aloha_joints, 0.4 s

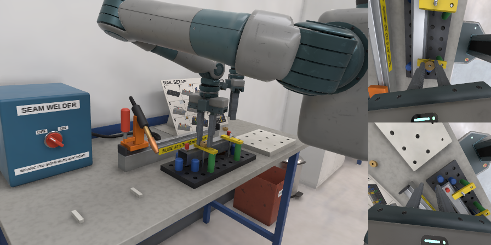R joints 95 47 -99 118 -90 84 26, 531 -228 157, 0 0 -100, -70 71 0, 38. L joints 101 20 -113 123 88 -69 25, 454 43 118, 0 0 -100, -97 -23 0, 29. Torso joints 770. Base. Camera -98 726 444, 67 -69 -28, -71 -71 6
[1.764, 0.348, -1.968, 2.148, 1.541, -1.198, 0.429, 0.23, 1.652, 0.822, -1.728, 2.062, -1.574, 1.459, 0.456, 0.30, 0.770, 0.000, 0.000, 0.000]

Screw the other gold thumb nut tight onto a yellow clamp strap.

[1.772, 0.345, -1.978, 2.145, 1.546, -1.187, -0.588, 0.00, 1.652, 0.822, -1.729, 2.061, -1.574, 1.459, 0.456, 0.30, 0.770, 0.000, 0.000, 0.000]
